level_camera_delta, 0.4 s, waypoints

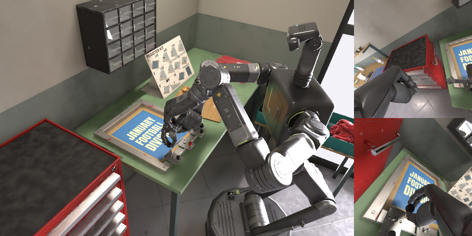R 6 877 928, 0 100 0, -76 0 65, 16, tips 15 30 124, 24 61 126, 6 60 124, -10 42 56, -22 42 51. L 24 575 699, 0 100 0, 100 0 -2, 0, tips 13 -49 121, 21 -45 123, 5 -50 125, -12 -51 122, -28 -88 110. Base. Camera 975, 3 61 79, 100 -5 0

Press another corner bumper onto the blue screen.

R480517416499485501485t502513497i498492497m500497499r500500500l500500500 L500500500500500500501t508467477i498518490m500512494r500500500l500501501 B500500500
